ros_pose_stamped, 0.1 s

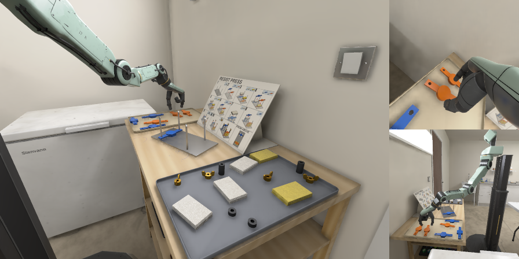R 634 532 67, 0 0 -100, 99 16 0, 41, tips 19 15 148, 19 97 150, 8 53 90, -13 49 80. Base. Camera 247 -593 373, 39 84 -37, 90 -42 -2
pose: {position: {x: 0.6343, y: 0.5320, z: 0.0673}, orientation: {x: 0.647, y: 0.763, z: 0.001, w: 0.000}}
gripper: {position: 0.0411}
thumb: {thumb_x: 0.0190, thumb_y: 0.0145, thumb_z: 0.1485}
index: {index_x: 0.0193, index_y: 0.0968, index_z: 0.1499}
middle: {middle_x: 0.0083, middle_y: 0.0526, middle_z: 0.0897}
ring: {ring_x: -0.0134, ring_y: 0.0485, ring_z: 0.0799}
base: {forward: 0.0000, left: 0.0000, turn_left: 0.000}

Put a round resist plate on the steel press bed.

pose: {position: {x: 0.6345, y: 0.5323, z: 0.0645}, orientation: {x: 0.647, y: 0.763, z: 0.001, w: 0.000}}
thumb: {thumb_x: 0.0189, thumb_y: 0.0146, thumb_z: 0.1485}
index: {index_x: 0.0192, index_y: 0.0968, index_z: 0.1499}
middle: {middle_x: 0.0083, middle_y: 0.0526, middle_z: 0.0890}
ring: {ring_x: -0.0134, ring_y: 0.0485, ring_z: 0.0800}
